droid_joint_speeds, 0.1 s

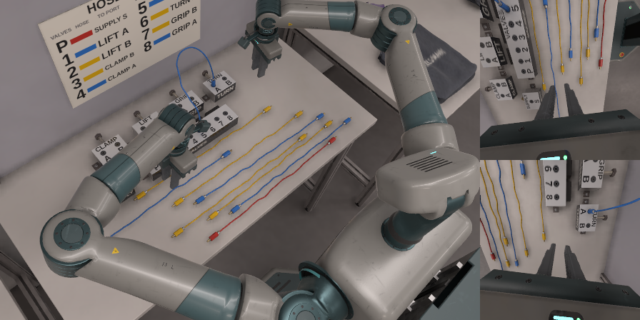R joints 102 39 -101 86 -87 88 -34, 698 -283 1014, 7 -9 -99, 98 -16 9, 24. L joints 104 37 -101 113 -85 88 -11, 557 180 1004, 4 10 -99, -100 -6 -4, 24. Torso joints 704. Base. Camera 91 460 2038, 33 -39 -86, -66 -74 9

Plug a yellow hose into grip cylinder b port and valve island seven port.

[0.03, -0.21, -0.29, 0.27, -0.24, 0.33, 0.25, 0.82, -0.09, -0.19, -0.32, 0.17, -0.25, 0.29, 0.27, 0.81, 0.000, 0.000, 0.000, 0.00]
